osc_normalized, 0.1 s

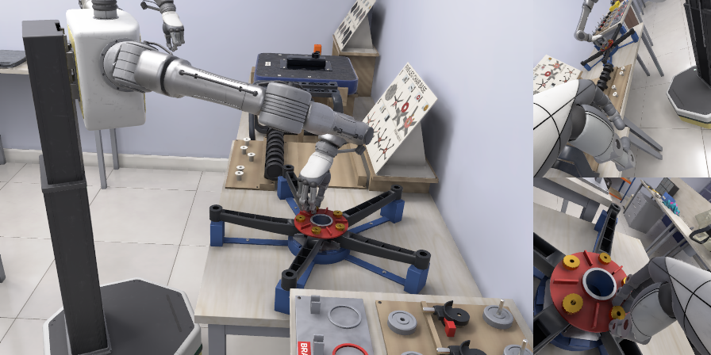R 524 -397 876, 0 0 -100, -87 -48 0, 19, tips 16 33 135, 26 68 136, 7 68 135, -11 44 71. L 365 580 1092, 0 0 -100, -17 99 0, 4, tips 17 -36 122, 19 -66 124, 7 -47 80, -11 -43 71. Base. Camera -117 -1516 1620, 36 81 -46, 92 -38 4

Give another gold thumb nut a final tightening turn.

[0.002, -0.001, -0.002, -0.001, 0.001, -0.007, 0.98, 0.007, 0.048, -0.030, -0.005, -0.027, -0.011, 0.000, -0.025, -0.012, 0.000, 0.000, 0.000, 0.000, 0.000, 0.000, 0.000, 0.000, 0.000, 0.93, 0.000, 0.000, 0.000, 0.000, 0.000, 0.000, 0.000, 0.000, 0.000, 0.000, 0.000, 0.000, 0.000, 0.000, 0.000]
